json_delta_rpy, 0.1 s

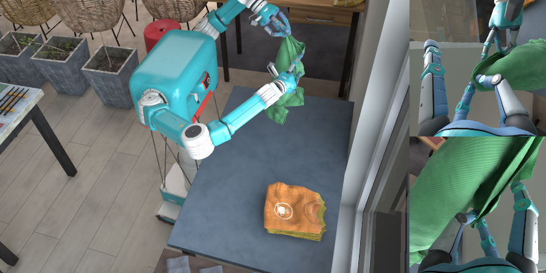R 538 28 402, 27 94 -21, 96 -28 0, 0, tips 0 -7 125, 76 0 121, 0 4 127, -81 0 120. L 476 69 543, 80 -23 -56, -55 -64 -53, 0, tips 0 5 121, 85 0 118, 0 -7 125, -77 0 122. Base. Camera 791 -1125 1369, -35 57 -74, 91 41 -12

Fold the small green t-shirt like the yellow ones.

{"right": {"position": {"x": 2.1, "y": -5.9, "z": 5.1}, "rotation": {"roll": -0.8, "pitch": -0.8, "yaw": 0.0}}, "left": {"position": {"x": -1.1, "y": 1.8, "z": -3.2}, "rotation": {"roll": -1.8, "pitch": 0.5, "yaw": 0.0}}}
